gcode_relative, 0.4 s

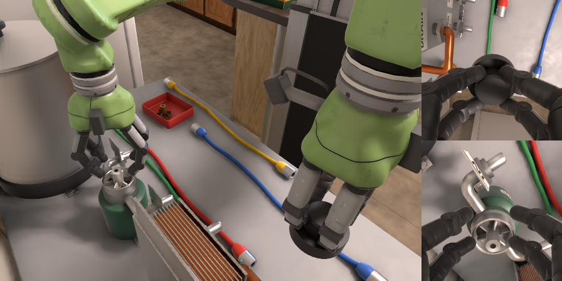R 629 7 905, 0 0 -100, -81 59 0, 37, tips 18 -26 147, 18 27 147, -18 26 147, -18 -26 146. L 553 334 1011, 0 0 -100, -100 -7 0, 13, tips 19 15 145, 18 -14 145, -18 -15 146, -18 16 146. Base. Camera 776 389 1275, -53 -55 -65, -72 69 1

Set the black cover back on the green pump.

T1 G91 G1 X-14.0 Y-10.2 Z34.9 A0.0 B0.0 C0.0 S37.3
T2 G91 G1 X6.4 Y-42.7 Z0.0 A-0.1 B0.1 C0.5 S0.1
T2 M100 (index) -1.0 1.0 0.0
T2 M100 (middle) -1.0 0.5 0.0
T2 M100 (ring) -1.0 -0.7 -0.1
